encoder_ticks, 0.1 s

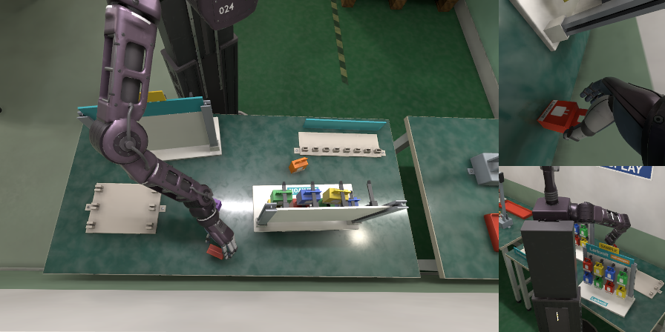R joints 50 47 -112 70 -27 -32 84, 495 -338 82, 30 -49 -82, 86 51 0, 65, tips 13 1 105, 17 78 106, 3 78 105, -10 78 102, -23 76 91. Torso joints 824. Base. Camera 562 -313 920, -25 23 -94, 59 80 4
2613,2585,776,2840,1742,1681,3008,65,13,1,105,17,78,106,3,78,105,-10,78,102,-23,76,91,824,0,0,2048

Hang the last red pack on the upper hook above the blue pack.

2563,2540,819,2710,1653,1747,3089,65,13,1,105,17,78,106,3,78,105,-10,78,102,-23,79,90,824,0,0,2048
